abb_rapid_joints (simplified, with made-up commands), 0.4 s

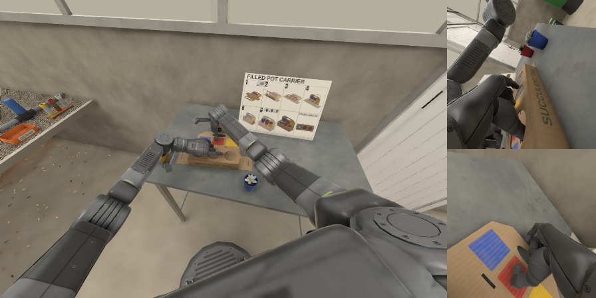R joints 51 9 -32 54 14 -69 30, 652 -172 9, -9 2 -100, 98 -16 -9, 32, tips 16 16 107, 15 83 109, 6 44 74, -10 40 66, -19 34 60. L joints 51 4 -51 51 103 -65 -111, 511 -110 35, 23 -54 -81, 51 77 -38, 71, tips 11 13 122, 13 -104 124, 6 -43 74, -10 -40 66, -21 -39 60. Torso joints 347. Base. Head -19 49. Camera 71 -26 595, 62 -21 -76, -32 -95 0
T_ROB_R: MoveAbsJ [51.1,8.9,-31.7,54.0,14.0,-69.2,30.4], v10, fine, tool0;
T_ROB_R: g_MoveTo 32.4;
T_ROB_R: Set_thumb [16.4,16.1,107.2];
T_ROB_R: Set_index [15.1,83.3,108.5];
T_ROB_R: Set_middle [6.2,43.6,74.2];
T_ROB_R: Set_ring [-9.6,40.4,66.1];
T_ROB_R: Set_little [-19.4,34.0,60.5];
T_ROB_L: MoveAbsJ [51.2,3.8,-50.6,50.8,102.7,-65.5,-110.9], v10, fine, tool0;
T_ROB_L: g_MoveTo 71.0;
T_ROB_L: Set_thumb [11.0,12.5,122.4];
T_ROB_L: Set_index [13.4,-103.7,123.7];
T_ROB_L: Set_middle [5.8,-43.1,74.4];
T_ROB_L: Set_ring [-10.0,-40.2,66.5];
T_ROB_L: Set_little [-21.3,-39.4,59.8];
Set_torso [346.7];
Set_base [0.0,0.0,0.0];
Set_head [-18.5,48.8];

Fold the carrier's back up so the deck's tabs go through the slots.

T_ROB_R: MoveAbsJ [51.3,9.8,-31.1,60.3,14.5,-75.5,30.8], v80, fine, tool0;
T_ROB_R: g_MoveTo 30.0;
T_ROB_R: Set_thumb [16.0,15.9,107.5];
T_ROB_R: Set_index [15.5,78.2,107.6];
T_ROB_R: Set_middle [6.2,43.6,73.9];
T_ROB_R: Set_ring [-9.7,40.4,66.1];
T_ROB_R: Set_little [-18.9,34.1,60.5];
T_ROB_L: MoveAbsJ [51.1,3.3,-50.3,48.8,103.3,-66.2,-112.5], v20, fine, tool0;
T_ROB_L: g_MoveTo 71.7;
T_ROB_L: Set_thumb [15.1,14.0,122.1];
T_ROB_L: Set_index [14.2,-101.8,124.6];
T_ROB_L: Set_middle [6.2,-43.4,74.2];
T_ROB_L: Set_ring [-10.3,-40.2,66.5];
T_ROB_L: Set_little [-20.8,-39.5,59.2];
Set_base [0.0,0.1,0.0];
